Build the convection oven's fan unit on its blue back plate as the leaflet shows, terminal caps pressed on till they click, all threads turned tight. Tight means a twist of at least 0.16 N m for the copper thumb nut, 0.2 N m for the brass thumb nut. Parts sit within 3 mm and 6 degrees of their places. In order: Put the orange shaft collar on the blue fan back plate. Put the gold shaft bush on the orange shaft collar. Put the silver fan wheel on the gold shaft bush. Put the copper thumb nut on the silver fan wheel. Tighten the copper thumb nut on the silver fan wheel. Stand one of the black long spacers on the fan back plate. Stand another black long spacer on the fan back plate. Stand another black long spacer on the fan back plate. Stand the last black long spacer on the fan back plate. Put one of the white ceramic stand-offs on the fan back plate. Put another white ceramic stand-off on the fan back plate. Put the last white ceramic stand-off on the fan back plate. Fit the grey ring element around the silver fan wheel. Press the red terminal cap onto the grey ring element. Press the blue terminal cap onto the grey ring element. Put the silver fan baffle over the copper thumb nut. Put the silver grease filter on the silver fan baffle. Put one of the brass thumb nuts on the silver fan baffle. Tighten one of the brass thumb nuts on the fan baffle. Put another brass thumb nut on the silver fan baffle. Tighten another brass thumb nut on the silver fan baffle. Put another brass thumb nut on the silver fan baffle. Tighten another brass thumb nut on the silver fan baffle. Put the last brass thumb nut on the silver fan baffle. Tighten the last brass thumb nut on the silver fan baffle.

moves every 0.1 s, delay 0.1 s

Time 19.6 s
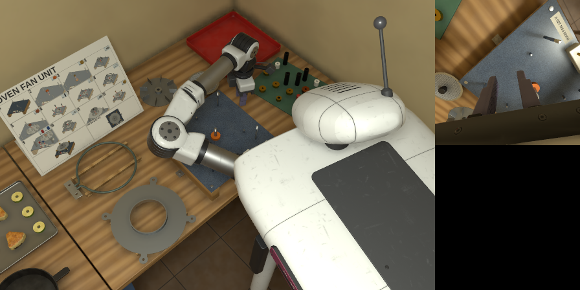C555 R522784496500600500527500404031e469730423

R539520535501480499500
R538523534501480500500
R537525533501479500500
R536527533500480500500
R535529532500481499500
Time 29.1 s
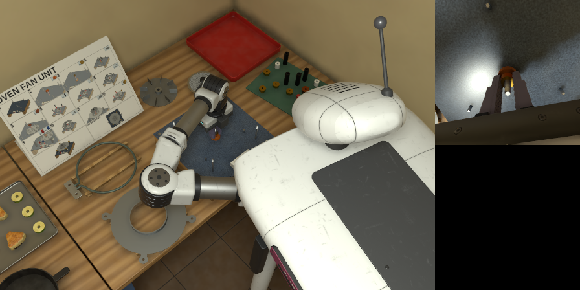C555 R499807476500600500575500566017e463744393

hold
hold
R500501500500499500510
hold
hold
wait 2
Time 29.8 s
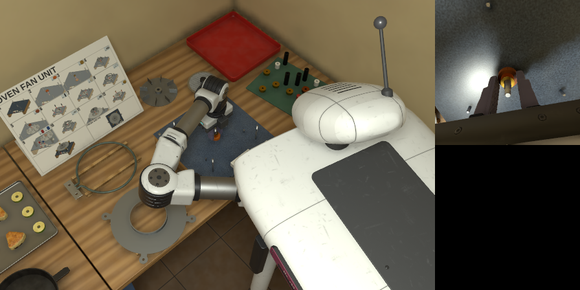C555 R499807476500600500575500566027e463744393

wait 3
R500491500
R500481501500500500509
R497472504
R492469509
R482475521
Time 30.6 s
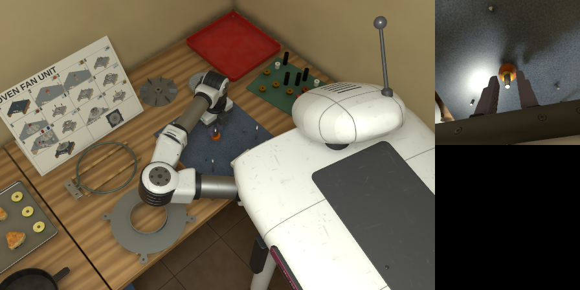C555 R499802476500600500575500566027e464741393

R473485533
R466494541
R463499543
R463503543
R464506543500500501500
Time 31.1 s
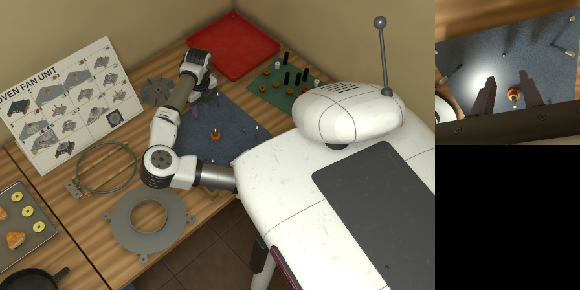C555 R485793493501600500575500566036e464738405

R464508544
R463510543
R463511543
R464512543
R465515543
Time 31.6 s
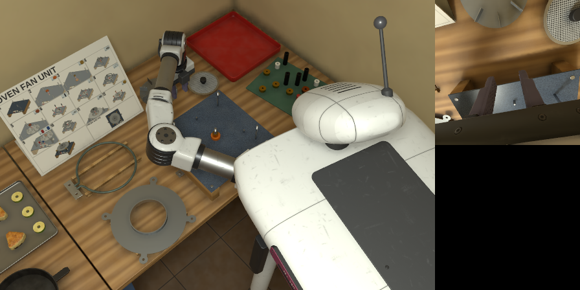C555 R467796515500600500575500566036e466742424

R465517542
R465521541
R467524538
R476528527500500501500
R486529516
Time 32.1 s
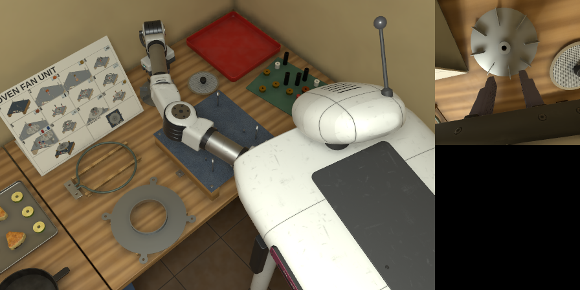C555 R449805536501600500575500566036e476750449

R493524507
R497517503
hold
R500503500
hold
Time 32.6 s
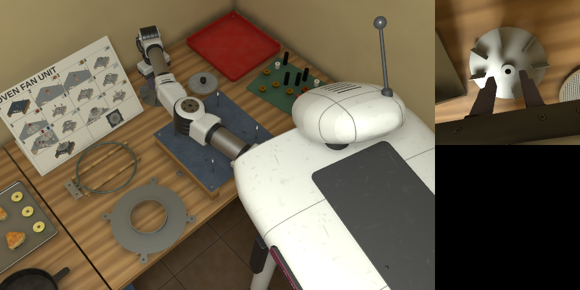C555 R446815540500600500575500566036e480756457

hold
R501506501
R501512501
R501518501
R500519500
